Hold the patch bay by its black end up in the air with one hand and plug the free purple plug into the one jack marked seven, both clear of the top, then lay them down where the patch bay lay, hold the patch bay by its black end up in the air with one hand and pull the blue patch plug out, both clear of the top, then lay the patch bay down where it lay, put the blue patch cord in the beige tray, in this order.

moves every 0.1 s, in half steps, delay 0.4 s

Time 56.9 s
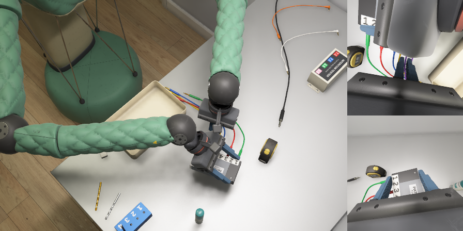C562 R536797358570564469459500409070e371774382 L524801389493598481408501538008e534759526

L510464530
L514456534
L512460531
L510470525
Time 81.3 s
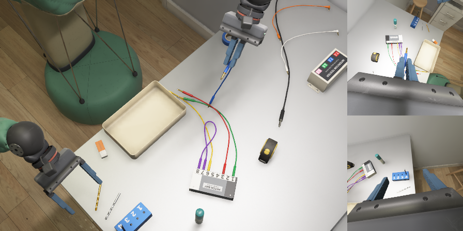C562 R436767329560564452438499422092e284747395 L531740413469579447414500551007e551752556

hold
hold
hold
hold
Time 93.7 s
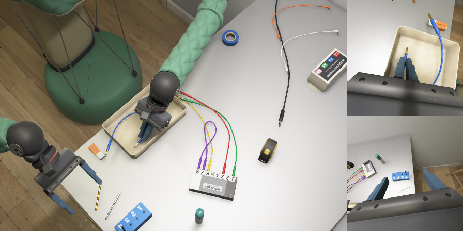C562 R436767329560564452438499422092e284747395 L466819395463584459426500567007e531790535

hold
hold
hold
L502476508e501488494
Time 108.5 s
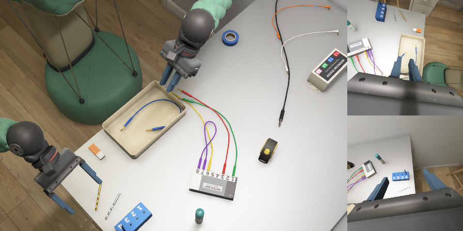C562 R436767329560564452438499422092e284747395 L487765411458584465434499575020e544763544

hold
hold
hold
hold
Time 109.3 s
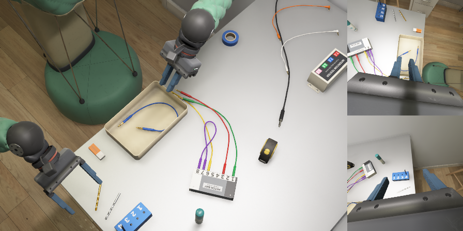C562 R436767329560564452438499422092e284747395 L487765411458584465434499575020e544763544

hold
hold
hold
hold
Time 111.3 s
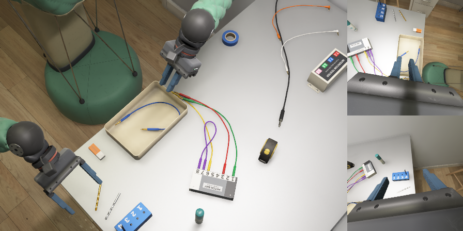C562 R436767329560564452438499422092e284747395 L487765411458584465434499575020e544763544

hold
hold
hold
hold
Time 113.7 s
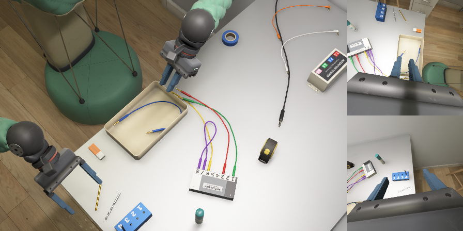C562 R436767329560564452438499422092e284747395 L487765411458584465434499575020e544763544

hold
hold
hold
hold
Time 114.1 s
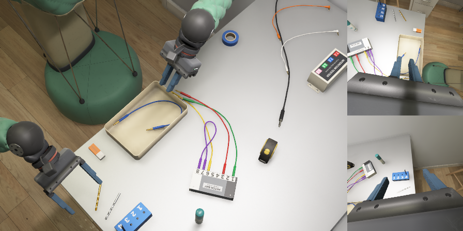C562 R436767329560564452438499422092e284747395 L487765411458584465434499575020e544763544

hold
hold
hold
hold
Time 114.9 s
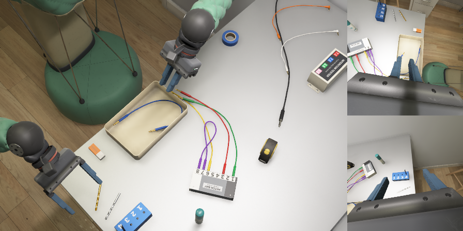C562 R436767329560564452438499422092e284747395 L487765411458584465434499575020e544763544

hold
hold
hold
hold
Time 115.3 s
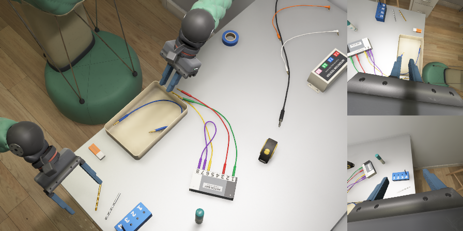C562 R436767329560564452438499422092e284747395 L487765411458584465434499575020e544763544

hold
hold
hold
hold
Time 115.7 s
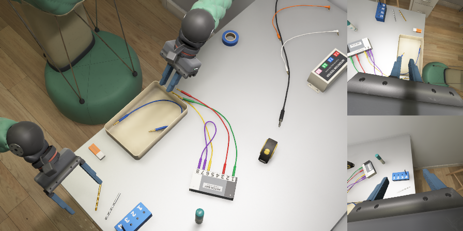C562 R436767329560564452438499422092e284747395 L487765411458584465434499575020e544763544

hold
hold
hold
hold
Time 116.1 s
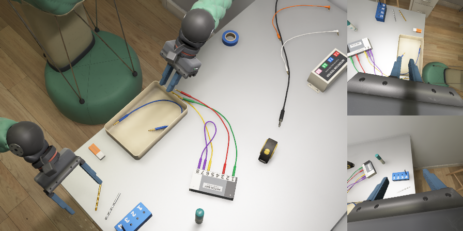C562 R436767329560564452438499422092e284747395 L487765411458584465434499575020e544763544

hold
hold
hold
hold
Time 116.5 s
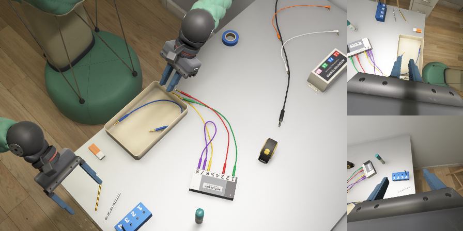C562 R436767329560564452438499422092e284747395 L487765411458584465434499575020e544763544

hold
hold
hold
hold
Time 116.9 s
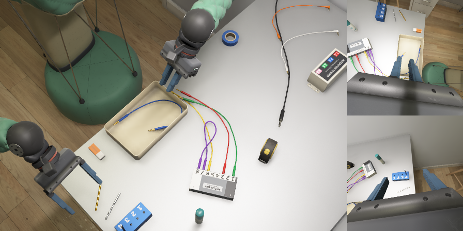C562 R436767329560564452438499422092e284747395 L487765411458584465434499575020e544763544

hold
hold
hold
hold
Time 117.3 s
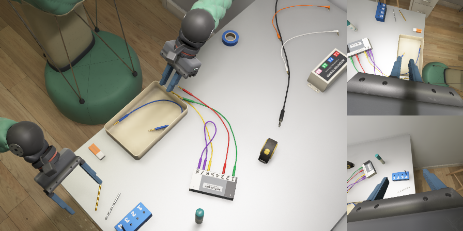C562 R436767329560564452438499422092e284747395 L487765411458584465434499575020e544763544

hold
hold
hold
hold
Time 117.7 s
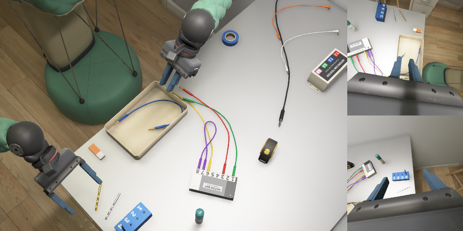C562 R436767329560564452438499422092e284747395 L487765411458584465434499575020e544763544

hold
hold
hold
hold
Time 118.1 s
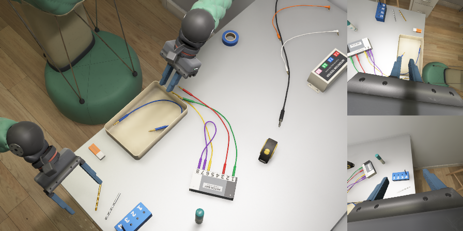C562 R436767329560564452438499422092e284747395 L487765411458584465434499575020e544763544

hold
hold
hold
hold
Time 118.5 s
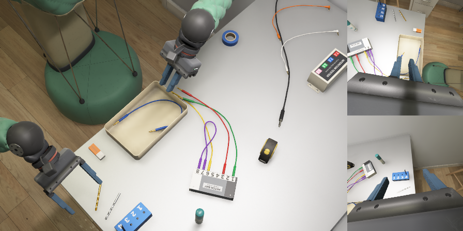C562 R436767329560564452438499422092e284747395 L487765411458584465434499575020e544763544

hold
hold
hold
hold
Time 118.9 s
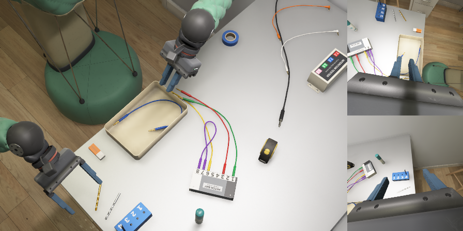C562 R436767329560564452438499422092e284747395 L487765411458584465434499575020e544763544

hold
hold
hold
hold
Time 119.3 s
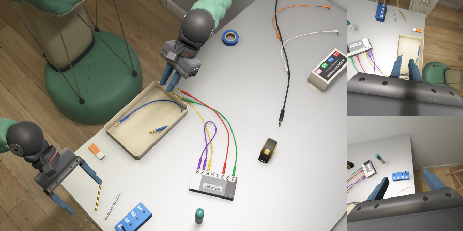C562 R436767329560564452438499422092e284747395 L487765411458584465434499575020e544763544

hold
hold
hold
hold
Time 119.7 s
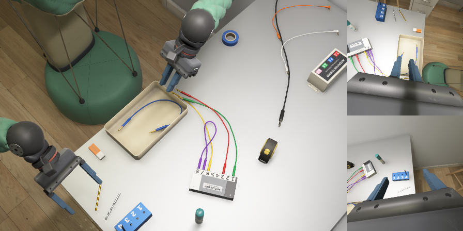C562 R436767329560564452438499422092e284747395 L487765411458584465434499575020e544763544

hold
hold
hold
hold
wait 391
done
